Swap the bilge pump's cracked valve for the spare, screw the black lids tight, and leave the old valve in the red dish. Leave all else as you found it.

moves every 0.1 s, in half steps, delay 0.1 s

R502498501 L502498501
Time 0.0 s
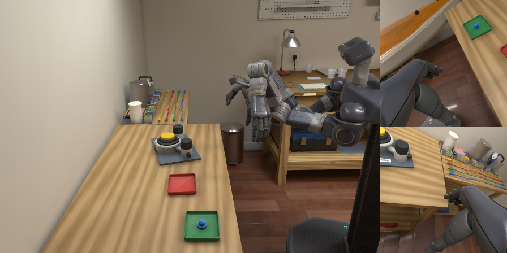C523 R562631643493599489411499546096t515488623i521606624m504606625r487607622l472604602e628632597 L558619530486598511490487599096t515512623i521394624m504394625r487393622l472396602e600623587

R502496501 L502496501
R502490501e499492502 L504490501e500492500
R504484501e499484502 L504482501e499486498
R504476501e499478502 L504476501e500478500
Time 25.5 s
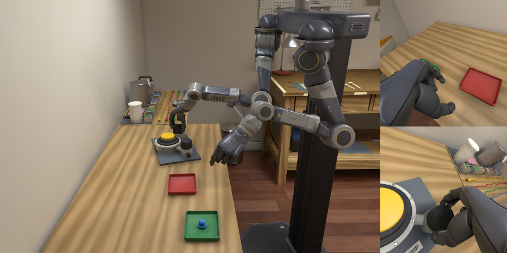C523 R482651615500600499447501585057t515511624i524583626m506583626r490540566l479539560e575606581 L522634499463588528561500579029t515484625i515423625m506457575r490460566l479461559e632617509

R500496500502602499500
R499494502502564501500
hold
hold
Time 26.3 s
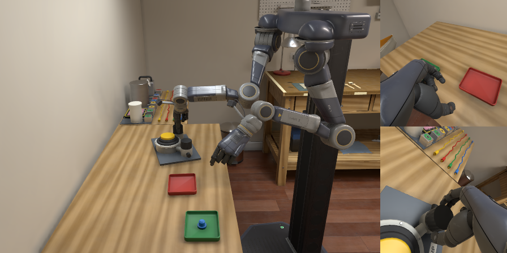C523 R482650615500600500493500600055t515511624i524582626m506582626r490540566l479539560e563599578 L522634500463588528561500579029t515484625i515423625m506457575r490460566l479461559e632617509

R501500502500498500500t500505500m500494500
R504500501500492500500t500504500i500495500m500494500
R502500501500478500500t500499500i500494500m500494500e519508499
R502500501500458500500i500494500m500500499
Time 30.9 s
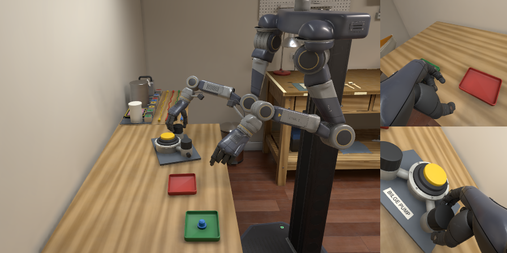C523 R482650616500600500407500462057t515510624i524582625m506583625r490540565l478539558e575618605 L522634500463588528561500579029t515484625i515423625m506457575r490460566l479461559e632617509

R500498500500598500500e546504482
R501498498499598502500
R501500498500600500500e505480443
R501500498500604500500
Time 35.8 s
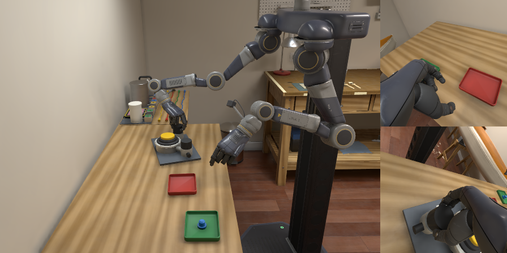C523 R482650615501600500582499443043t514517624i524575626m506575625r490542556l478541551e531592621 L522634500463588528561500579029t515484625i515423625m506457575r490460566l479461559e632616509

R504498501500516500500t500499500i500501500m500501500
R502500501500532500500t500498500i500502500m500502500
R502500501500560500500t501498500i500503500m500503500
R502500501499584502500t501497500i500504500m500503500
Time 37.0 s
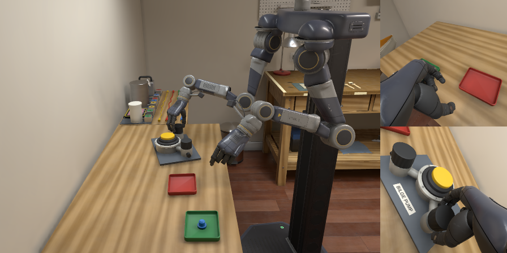C523 R482650615501600500416501445057t515511624i524583626m506582626r490540565l478540557e572618608 L522634500463588528561500579029t515484625i515423625m506457575r490460566l479461559e632617509

R500498500500598500500m501500500
R500498500499596502500e546506492
R500498500499596502500l500500501
R502500499500598500500l500499501
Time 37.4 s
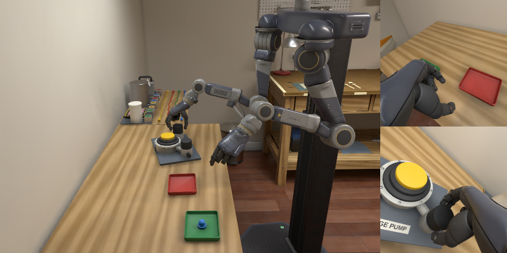C523 R482650616500600500401500515057t515511624i524583626m507582626r490540566l479540559e582620606 L522634500463588528561500579029t515484625i515423625m506457575r490460566l479461559e632617509

R502500499501602498500e482476435
R501500498501610498500
R501500496500616500500
R502500499500614500500
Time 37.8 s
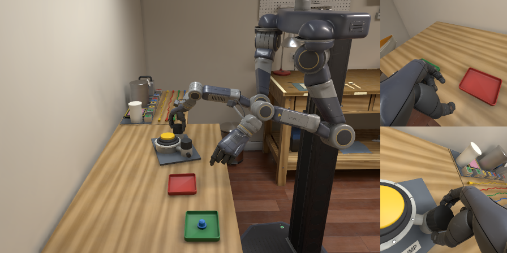C523 R482650616500600500443500582057t515511624i524583626m507582626r490540566l479539560e575612591 L522634500463588528561500579029t515484625i515423625m506457575r490460566l479461559e632617509

R502498501501608498500
R502496501501572498500
R499496502500528500500
hold
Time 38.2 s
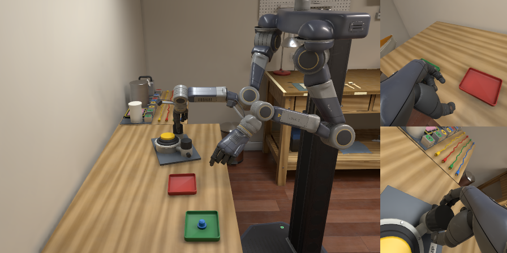C523 R482650615500600500493500600057t515511624i524583626m507582626r490540566l479539560e563603584 L522634499463588528561500579029t515484625i515423625m506457575r490460566l479461559e632617509

R504498501
Rt500503500i500498500m500497500
Rt500505500i500495500m500494500
Rt500505500
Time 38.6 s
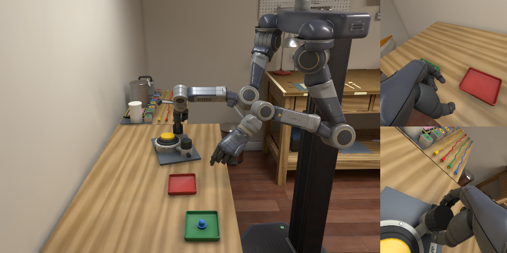C523 R482649615500600500493500600054t515512624i524582626m507581626r490540566l479539560e563603584 L523634500463588528561500579029t515484625i515423625m506457575r490460566l479461559e632616509

R501500502500498500500t500504500i500495500m500494500
R501500502500494500500t500504500i500494500m500499500
R502498501500480500500t500499500
R502498501500462500500t501509499i499496499m500495498r500500499l500500499
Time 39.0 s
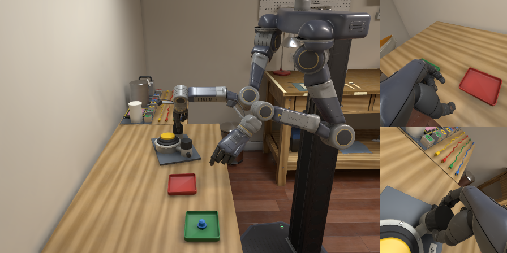C523 R482649616500600500489500599046t515515625i524576626m507577626r490540566l479539560e564604584 L522634500463588528561500579029t515484625i515423625m506457575r490460566l479461559e632617509

R502498501500438500500t501521496i499491498m499488496r500500497l501501498e551534520
R502498501498414499500t502532492i498485497m499484495l501500497
R502496501498398499500r500500497l501500497
R502494501499390502500t502531491i498483496m500483495r500500497
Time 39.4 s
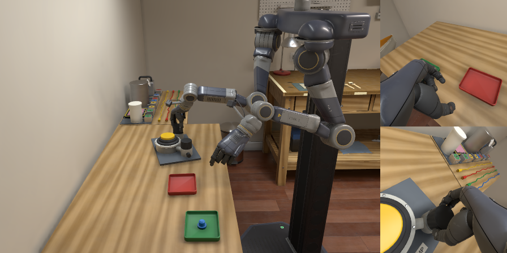C523 R482650615501600500432501574043t516518624i524576625m506575625r491540563l479539557e577614593 L522634500463588528561500579029t515484625i515423625m506457575r490460566l479461559e632617509

R501492502499390502500r500500497l500500498
R501490502499394502500r500500497l500500498e513524568
R502490501499398502500e493516562
R502492501499400502500t500531491r500500497l500501498e473504538
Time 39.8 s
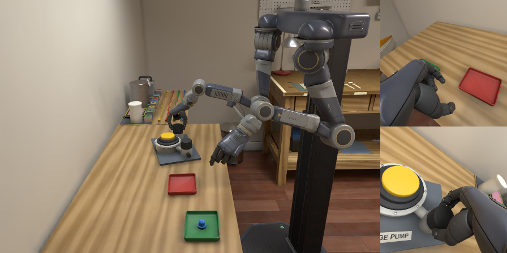C523 R482649616501600500400501502043t516518624i524576625m506575625r491540560l479539554e582620608 L522634500463588528561500579029t515484625i515423625m506457575r490460566l479461559e632617509

R502492501500402500500
R502492499498400499500
R502492501498396499500r499501499l500501499
R502492501498388499500
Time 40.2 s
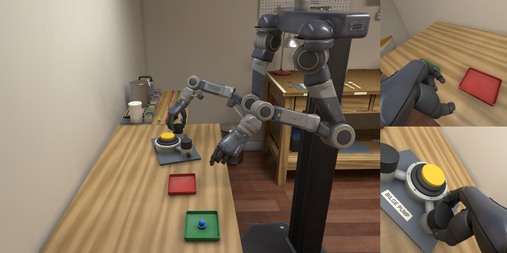C523 R482649615501600501420501441042t515518624i524576625m506575625r491540558l479540553e573619610 L522634500463589528561500579029t515484625i515423625m506457575r490460566l479461559e632616509

R502492501498384501500
R502492501498382501500r500501499l500501499
R502492499499380502500e404442534
R502492499500380500500
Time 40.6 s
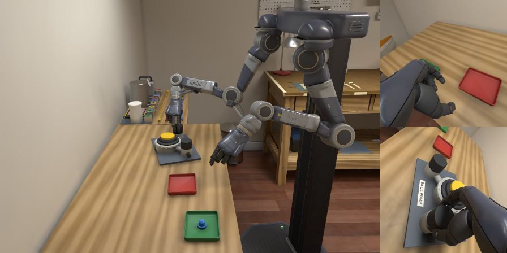C523 R482649616500600500495500400043t514518624i524576625m506575625r490541557l478541551e552610615 L522634500463589528561500579029t515484625i515423625m506457575r490460566l479461559e632616509

R502492499500382500500r500502499
R504498501500396500500
R504500501500412500500
R504500501500444500500
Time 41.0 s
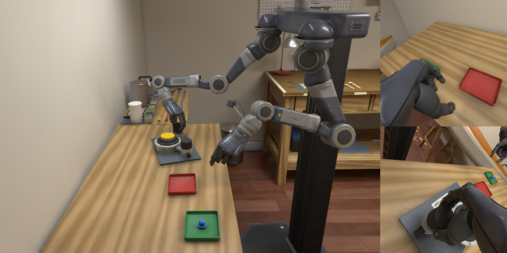C523 R482648616500600500575500434042t514518624i524575625m506575625r490543556l478542551e533594622 L522634500463588528561500579029t515484625i515423625m506457575r490460566l479461559e632616509

R504500501500478500500
Rt502530492i498484497
Rt502522495i499488498m501487497
hold
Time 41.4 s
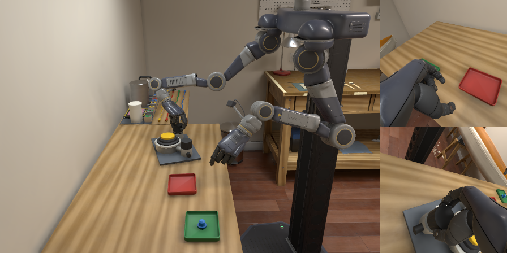C523 R482648616500600500581500442043t514517624i524575625m506575625r490543556l478542551e532593622 L522634500463588528561500579029t515484625i515423625m506457575r490460566l479461559e632616509

hold
R502498499i498489498
R503498497
Rt502525494i498487498m499486496
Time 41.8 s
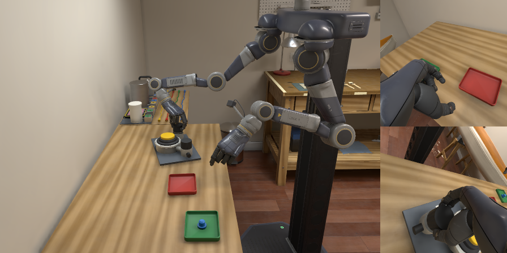C523 R482648615500600500581500442043t514517624i524575625m507575626r490543556l478542551e532593622 L522634500463588528561500579029t515484625i515423625m506457575r490460566l479461559e632616509

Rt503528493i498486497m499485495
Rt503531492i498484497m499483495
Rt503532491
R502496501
